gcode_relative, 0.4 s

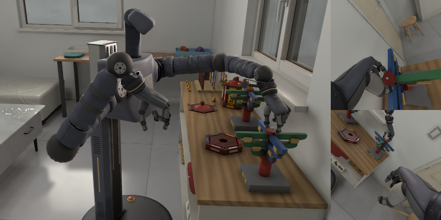R 341 -401 332, 1 -1 -100, 82 57 0, 29, tips 15 16 125, 15 77 126, 7 43 74, -10 40 66, -22 39 59. L 676 -36 239, 4 1 -100, -70 71 -2, 25, tips 15 -18 124, 15 -71 126, 7 -45 62, -10 -42 56, -22 -42 51. Base. Camera 674 -1157 694, -35 87 -35, 92 38 3

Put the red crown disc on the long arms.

T2 G91 G1 X-0.1 Y-0.1 Z-0.7 A0.0 B0.0 C0.0 S22.0
T2 M100 (thumb) -0.6 12.8 1.9
T2 M100 (index) -1.5 -10.0 2.7
